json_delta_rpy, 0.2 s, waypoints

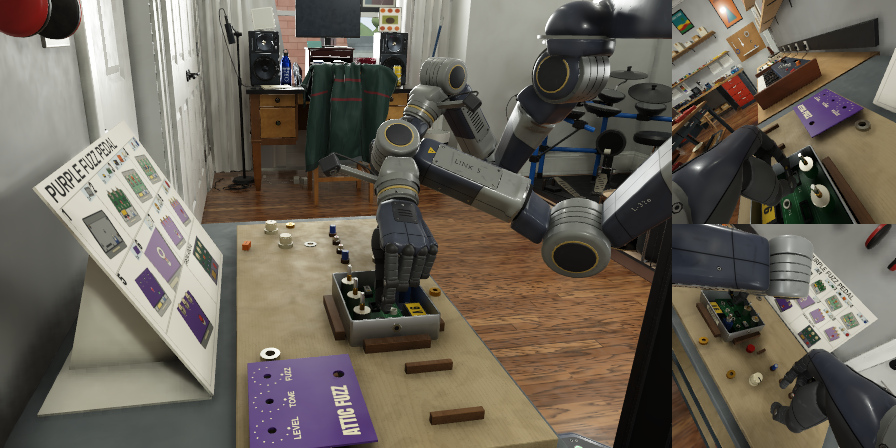R 398 -217 133, 2 2 -100, 91 42 3, 11, tips 15 28 124, 15 66 126, 6 44 74, -10 41 66, -21 39 60. L 491 68 66, 17 18 -97, 1 -98 -18, 7, tips 15 -31 125, 16 -60 126, 7 -45 63, -10 -43 56, -22 -42 51. Base. Camera 669 680 405, -17 -93 -34, -99 17 1

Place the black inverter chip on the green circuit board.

{"right": {"position": {"x": -0.2, "y": 0.7, "z": 0.3}, "rotation": {"roll": -0.1, "pitch": 0.0, "yaw": 0.0}, "thumb": {"thumb_x": 0.1, "thumb_y": -0.1, "thumb_z": 0.0}, "index": {"index_x": 0.5, "index_y": 0.2, "index_z": -0.6}, "middle": {"middle_x": 0.3, "middle_y": 0.2, "middle_z": -0.4}, "ring": {"ring_x": -0.1, "ring_y": -0.7, "ring_z": -0.7}, "little": {"little_x": 0.2, "little_y": 0.0, "little_z": 0.0}}, "left": {"position": {"x": 0.3, "y": 0.0, "z": -11.5}, "rotation": {"roll": 0.1, "pitch": 0.1, "yaw": 1.0}, "grip": 0.00, "thumb": {"thumb_x": 0.8, "thumb_y": -12.8, "thumb_z": -3.1}, "index": {"index_x": 1.8, "index_y": 11.4, "index_z": -3.3}, "middle": {"middle_x": -0.1, "middle_y": -0.1, "middle_z": 0.6}, "ring": {"ring_x": -0.2, "ring_y": -0.3, "ring_z": -0.3}, "little": {"little_x": 0.7, "little_y": 0.8, "little_z": 0.2}}, "base": {"forward": -0.1, "left": 0.0, "turn_left": 0.0}}
